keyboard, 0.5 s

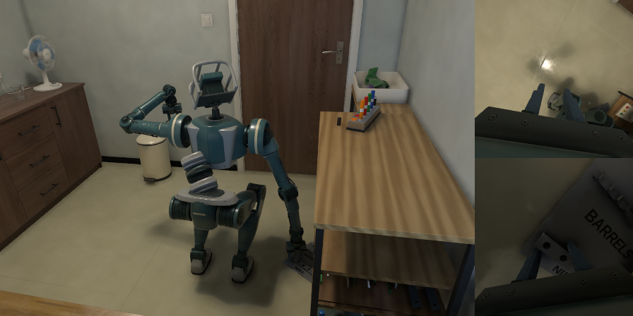R 266 1463 1534, -1 100 0, 100 1 7, 51. L -421 749 1978, 0 100 9, 100 0 6, 36. Base. Camera 1486, -2 45 89, 100 5 0

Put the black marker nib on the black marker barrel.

R> s3 e1 x51
